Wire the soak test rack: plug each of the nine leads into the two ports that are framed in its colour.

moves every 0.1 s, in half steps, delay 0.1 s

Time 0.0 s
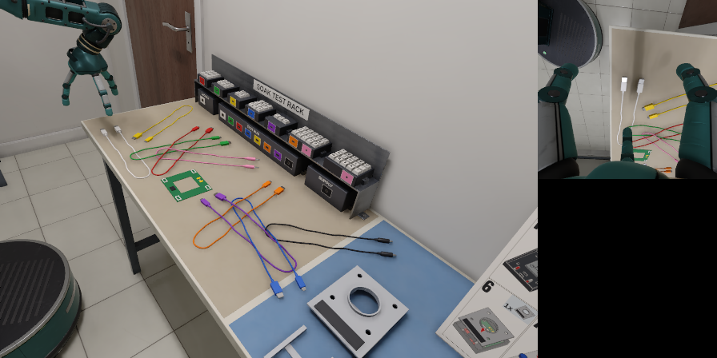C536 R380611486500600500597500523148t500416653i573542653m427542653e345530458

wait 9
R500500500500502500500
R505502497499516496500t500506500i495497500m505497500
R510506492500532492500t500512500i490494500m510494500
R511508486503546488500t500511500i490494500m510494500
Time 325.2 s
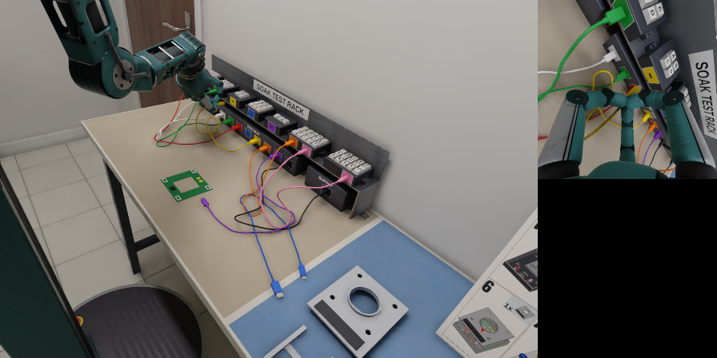C536 R471608493550575543585468458000t500491637i505503636m491505637e430553401

R509502505t500506496i494496495m508495494
hold
hold
hold
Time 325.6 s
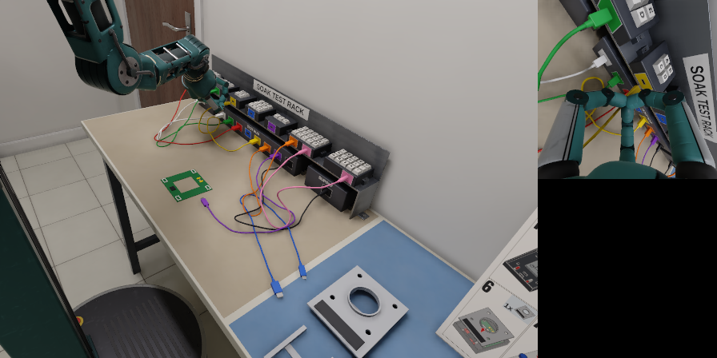C536 R474609496552573544584466457000t500491637i505503636m491505637e431553403

R503500503
R506500508
R509500508
R507500507
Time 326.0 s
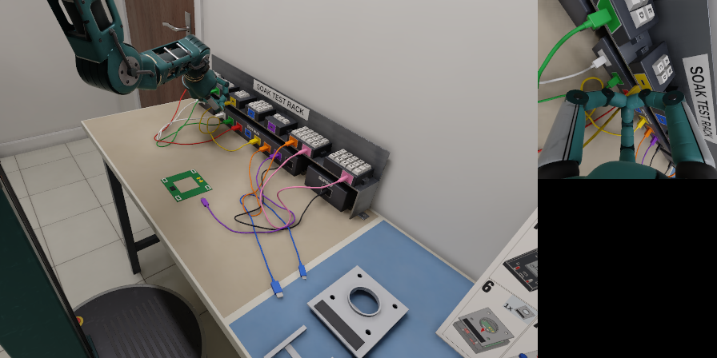C536 R475609496552573544584466457000t500491637i505503636m491505637e432553404

R506500506
R504500504
Ri493496495
Rt500508495i492496494m509495493
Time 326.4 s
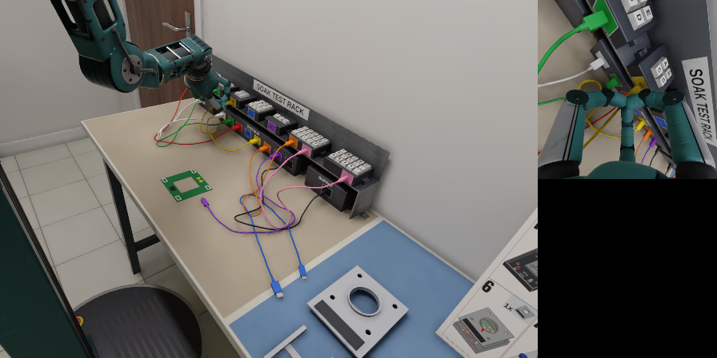C536 R475609497552574544584466457000t500491637i505503635m491505637e432552405

Rt500508494i491495493m510494492
Rt500509494m511494491
hold
R500498500
R497498497
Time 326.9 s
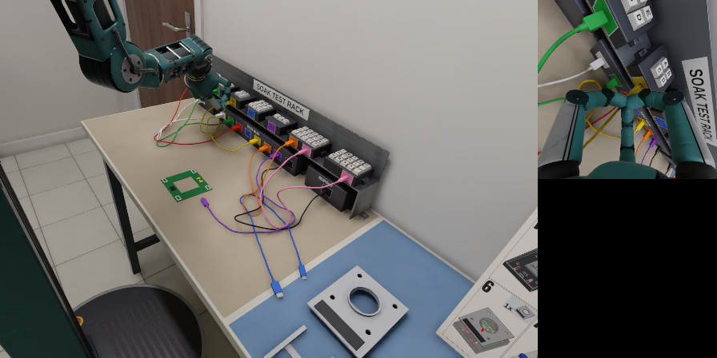C536 R476609497552574544584466457000t500491637i505503635m491505637e432552406

Rt500508495i492495494m509495493
R499502501t500506496i494496495m508495494
R502500504
R506500506
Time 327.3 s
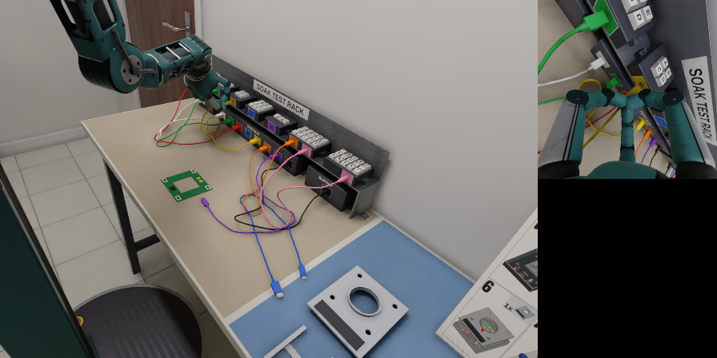C536 R475609497552573544584466457000t500491637i505503636m491505637e432552405

R510498507
R514498511t500507495i493496494m509495493
R519496515t500508494i492495493m510494492
R522496518t500509494i491495493m511494491
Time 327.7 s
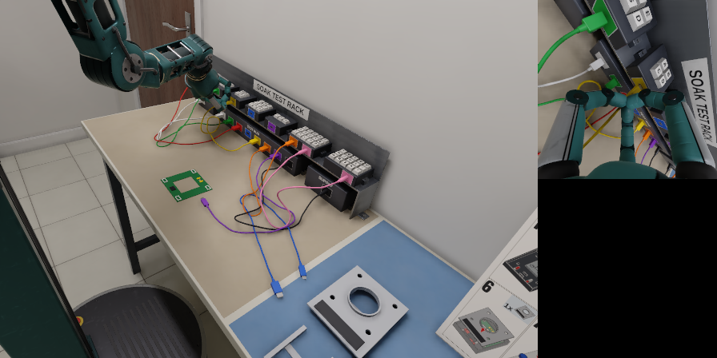C536 R476609498552574543584466458000t500491637i505503635m491505637e433552406

R524496521
R526496522
R523496519
R522496518
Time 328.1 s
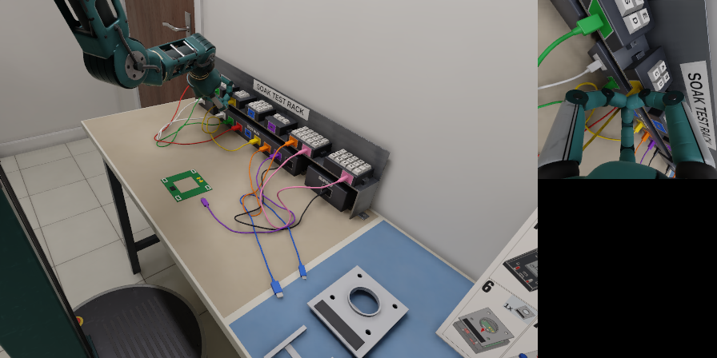C536 R477609499551574543584466458001t500491636i505503635m491505636e434551408

R514498511
R506500506
R500502500
R497502497501500501500
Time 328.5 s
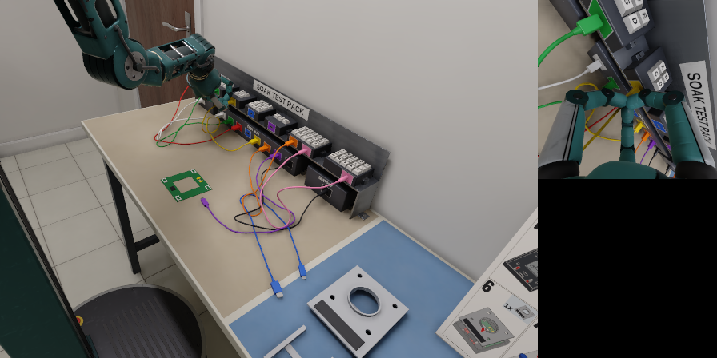C536 R477609499552574543584466457000t500491636i505503635m491505637e434552408

R496502496
hold
Rt500508494m510494492
Rt500509494m511494491
hold
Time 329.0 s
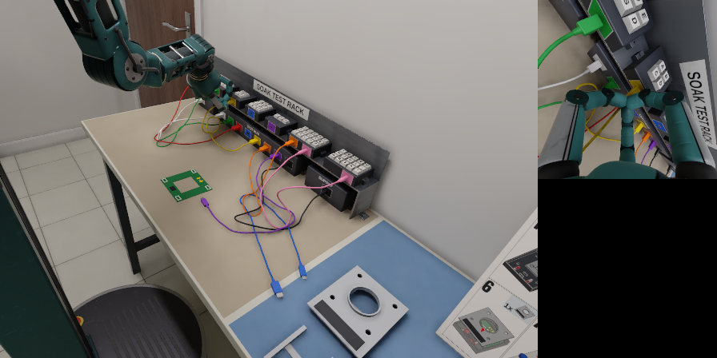C536 R477609498552573544584467457000t500491637i505503636m491505637e433552407

R496502496t500505495i495497495m507496493
R494502494t500498498i503502499m500500497
R490500493t500493499i509505500m495503499
R487498490t500492501i509505502m494504501
R484496488
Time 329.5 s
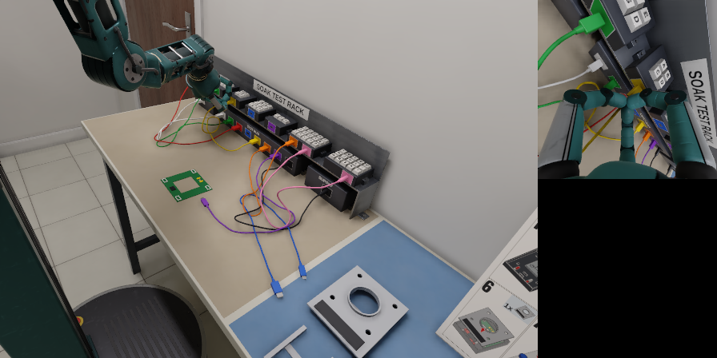C536 R476609498551574544584467457005t500488635i508505635m490506635e433552406

R480490483t500498501
R468476475m499500500
R461468468
R473478477
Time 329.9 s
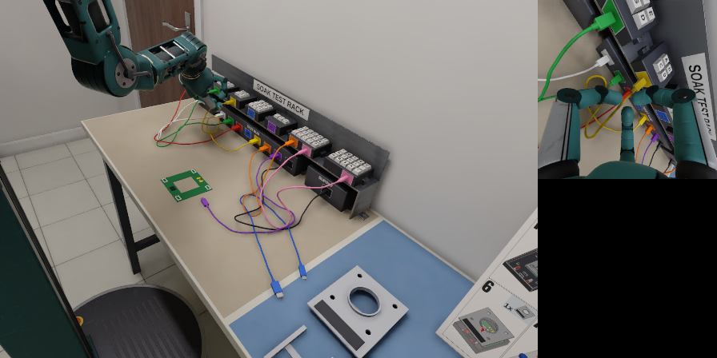C536 R471607494551574544584467457017t500483637i514508637m485508637e430554401

R491492492
hold
hold
hold
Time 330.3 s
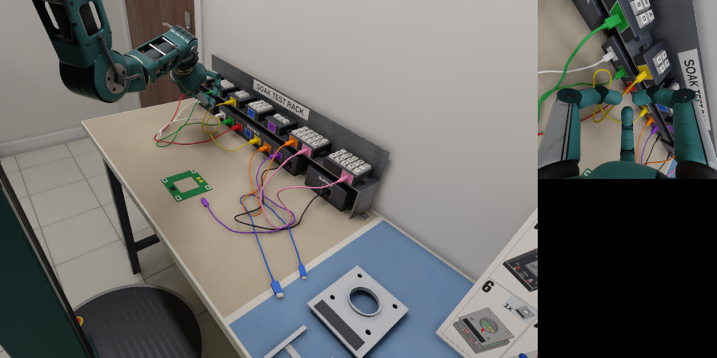C536 R467604491551574544584467457017t500483637i514508637m486508637e428554397

hold
R502502472497490500500
R509502442494476500500
R514504416494466500500
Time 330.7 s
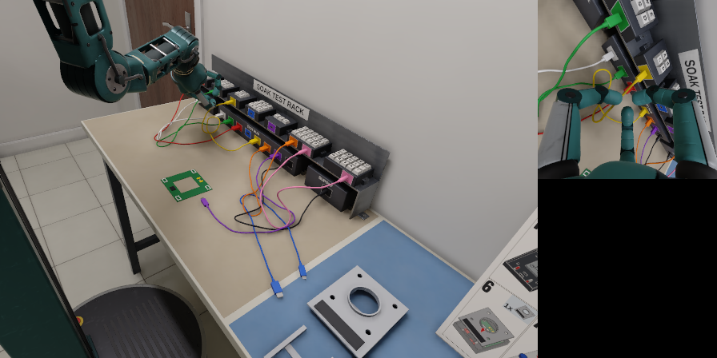C536 R468604489550574545585466460017t500483637i514508637m486508637e427554396

R516504402492460500500
R515512395490456499500
R516518396491456497500
R515524398491456495500
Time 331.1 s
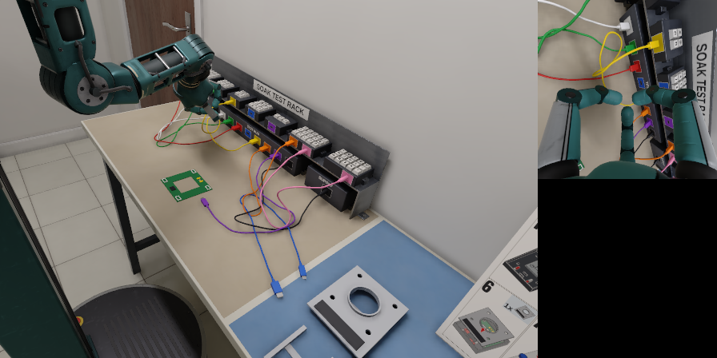C536 R470605469536577553593465488017t500483637i514508637m486508637e423555386

R516526399490456493500
R515528398489458495500
R518530398490458493500
R518530398491458489500
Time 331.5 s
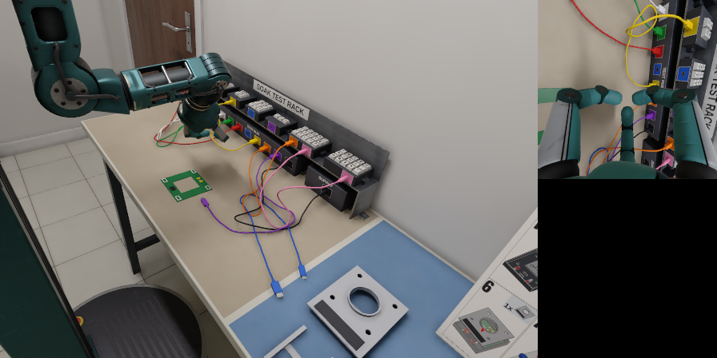C536 R473610447520579558590462521017t500483637i514508637m486508637e420555384

R518530398491460486500
R515530398490460485500
R515530398488456486500
R518528398486454495500
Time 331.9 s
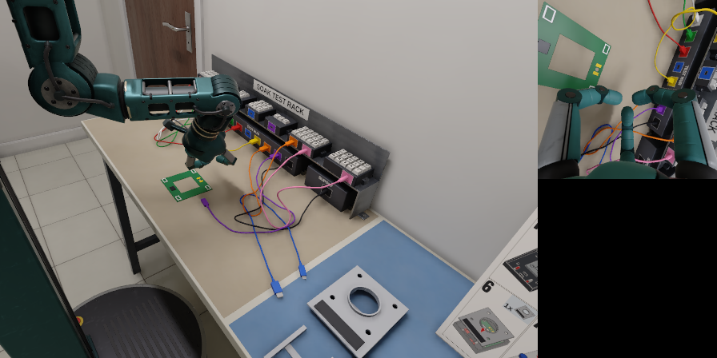C536 R476617425509580559575456549017t500483637i514508637m486508637e420555385

R519528399484456502500
R518530412482464510500
R514534430479472516500
R510532452481482517500
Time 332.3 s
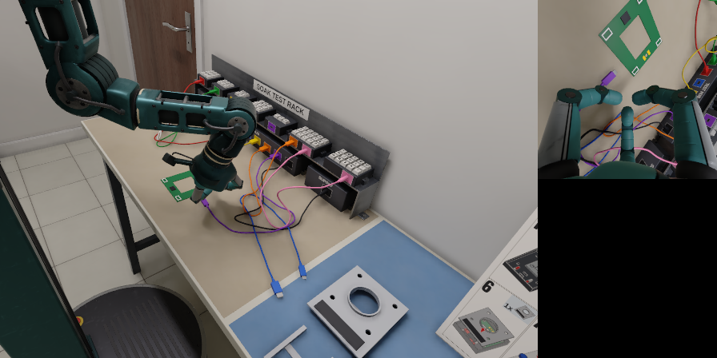C536 R478623405491585552557461573017t500483637i514508637m486508637e429555386

R506526467485490516500
R504514484490496510500
R501504496
hold
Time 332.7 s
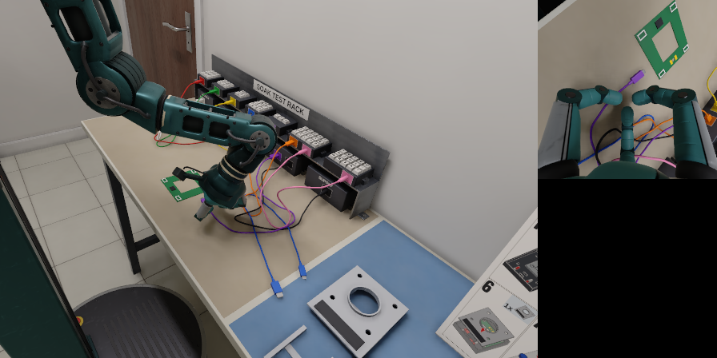C536 R479628397476587542553475581017t500483637i514508637m486508637e439554386

hold
R495504509
R488510516
R479514524501500501500
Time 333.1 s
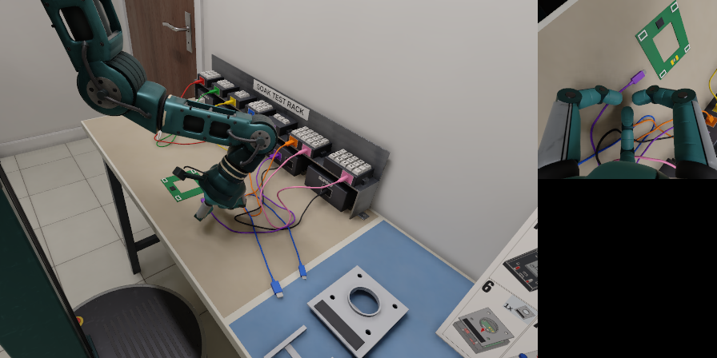C536 R478629397476588542553476581017t500483637i514508637m486508637e439554387

R474516530
R478520526
R486520514
R496516507
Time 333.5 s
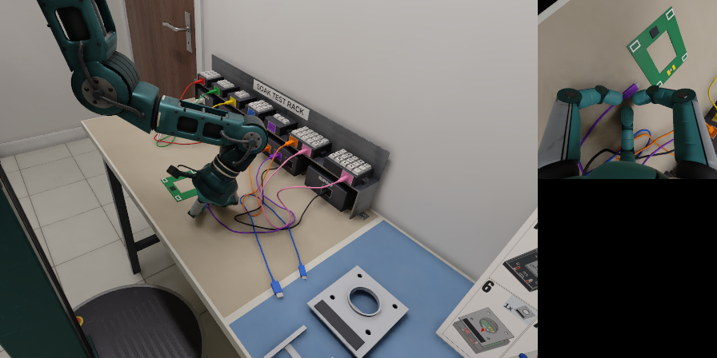C536 R474632403476587542553476581017t500483637i514508637m486508637e436554387

R499514501501500501500
R503508500
R501504499
hold
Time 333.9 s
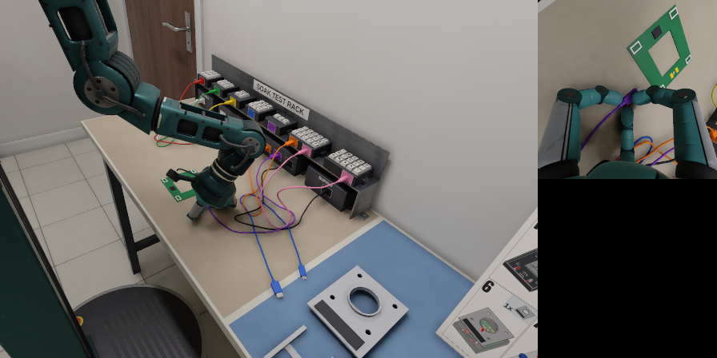C536 R473635404475587543553475581016t500483636i514508637m486508636e437554388

hold
Rt500505500i495497500m504498501
R501506499
Rt500505500m504498500
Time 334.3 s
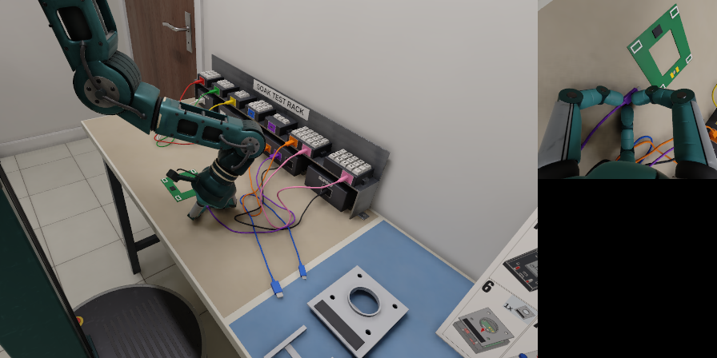C536 R474635404476587543553475581012t500486636i512507637m488507636e437554388

Rt500504500i495497500m504498500
R493504499t500504500i495497500m504498500
Rt500505500i495497500m504498500
Rt500502498i498499498m503498498
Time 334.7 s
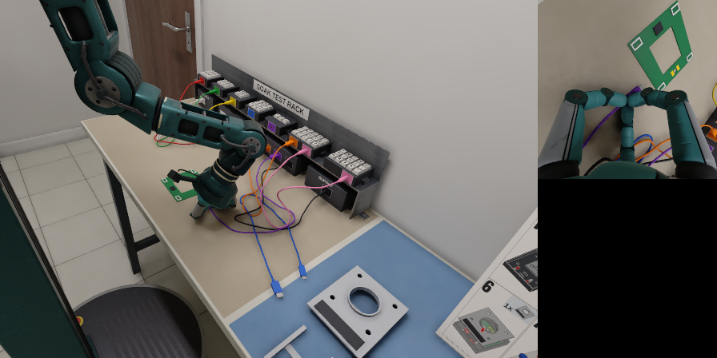C536 R474635404476587543553475581004t500490637i507504637m490506637e437554388

Rt500504495i495497495m507496493
Rt500507493i492495492m511494490
R494502500
R494496500t500508495i492495494m510494492
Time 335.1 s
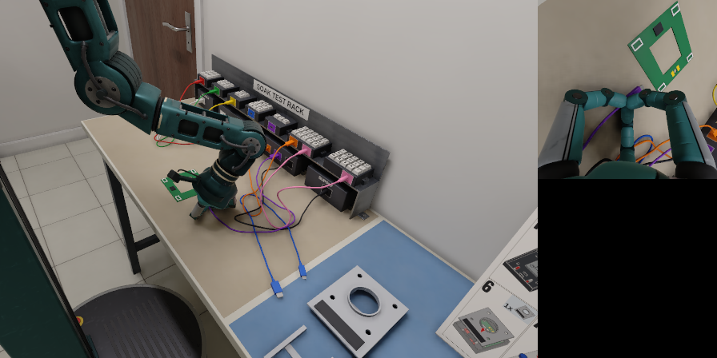C536 R474635404476587543553475581001t500490636i505503634m491505636e437554388

R494488500
R499478501t500506496i493496496m509495494
R500476500i495497497m507496495
R501480499
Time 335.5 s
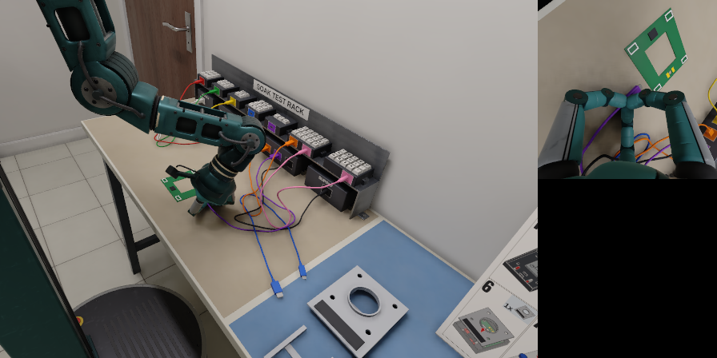C536 R473632404475587542553476581000t500490636i505503635m491505636e436554387

R500486500i494497496
R500492500
hold
hold
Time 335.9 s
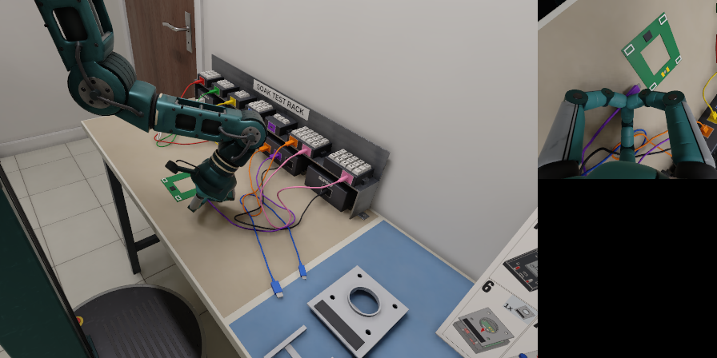C536 R473629404475587542553476581000t500490636i505503635m491505636e435554387

hold
R496488518507512490500
R492474540515526481500
R489458561518540478500m508495494
R490448577517552483500t500507495i493496494m509495493
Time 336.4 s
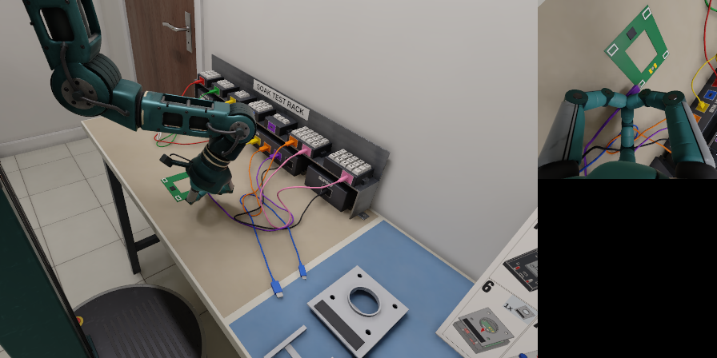C536 R473626410489586551560465572000t500490636i505503635m491505636e428555387

R503446583514562491500t500508495i492495494m510494492
R521450582511566503500
R537454577507566513500i491495493
R544460573503566520500
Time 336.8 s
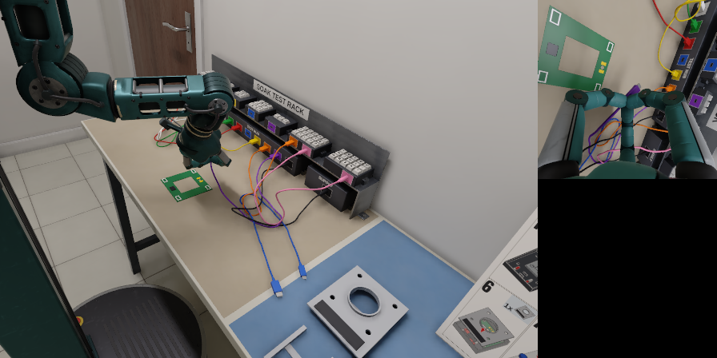C536 R475614427518581555584458535000t500491636i505503635m491505637e416555385

R550464573502564521500
R554468574505564518500
R564484572513562504500
R571504568518556490500
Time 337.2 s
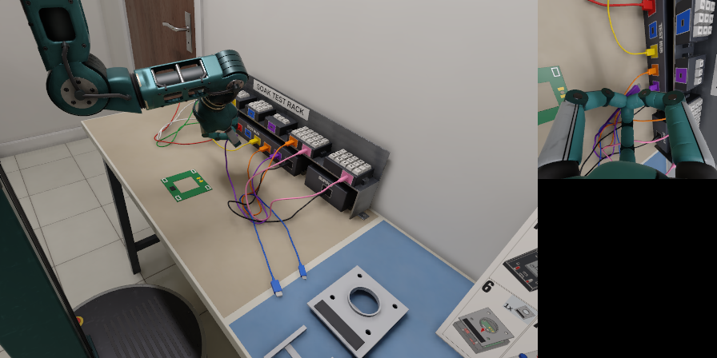C536 R487607443532583546595470490000t500491636i505503635m491505637e425555387

R569512558518548484500
R560514547515538484500
R547512537511524488500
R536508526504510493500
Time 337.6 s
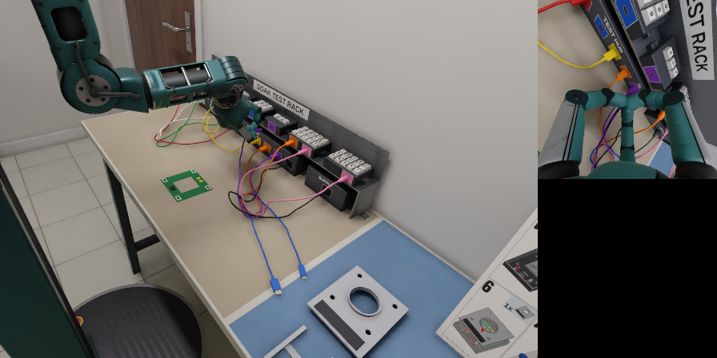C536 R501609454553574541583464457000t500491636i505503635m491505637e428555389

R520504514t500507495i493496494m509495493
R507502504501500499500t500506496i494497496m508496494
R500500500
hold
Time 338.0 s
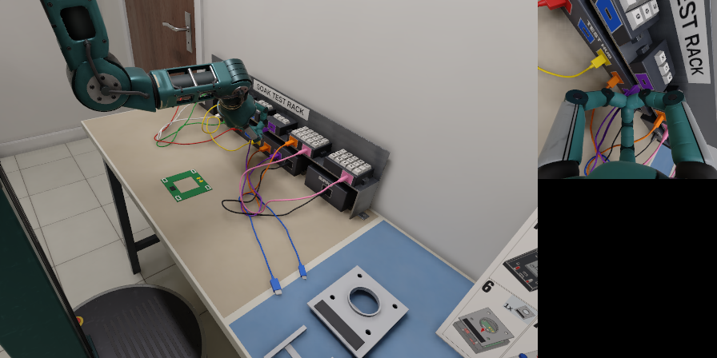C536 R505610457556572540581463454000t500491636i505503635m491505637e431555391

hold
hold
R506500503501502501500
R510498504503504503500
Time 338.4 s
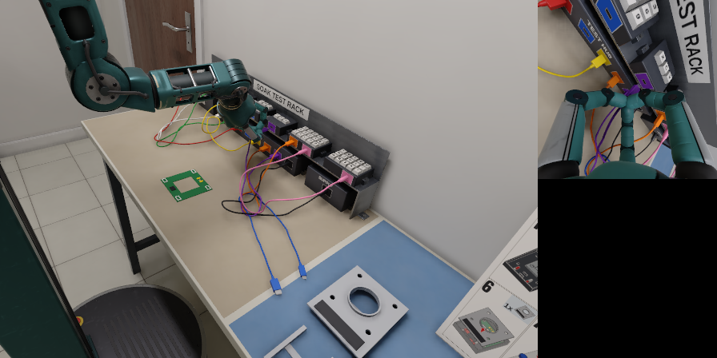C536 R505610457556572540581463454000t500491636i505503635m491505637e431555391

R511498505
R509498505
R506498506501500501500
R504500504
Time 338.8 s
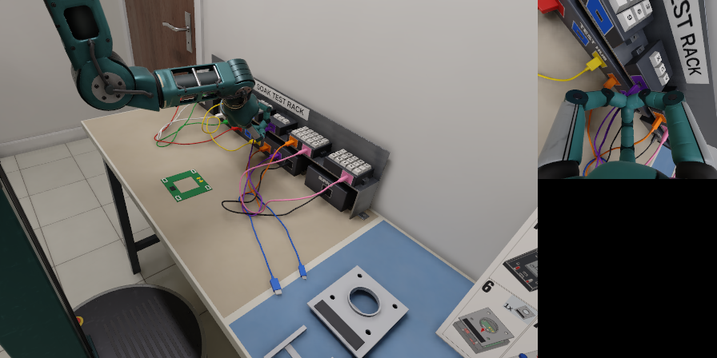C536 R507609458556573540581465452000t500491636i505503635m491505637e433554392

Rt500507495i493496494m509495493
Rt500508495i492496494m510494492
Rt500508494i491495493m511494491
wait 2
R500500500
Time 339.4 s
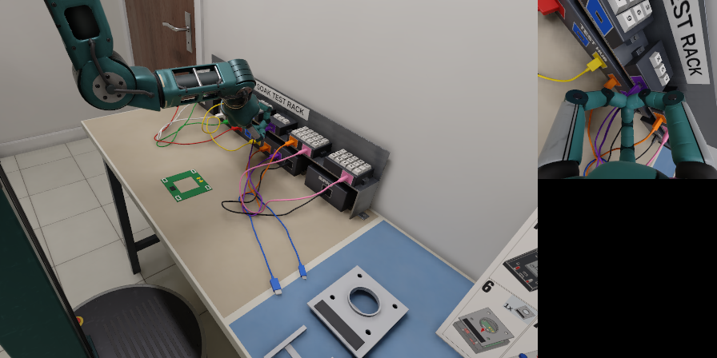C536 R507609458555573541581466452000t500491636i505503635m491505637e433554392

R497500497
Rt500507495i493496494m509495493
R499500501t500506496i494497496m508496494
R502498504
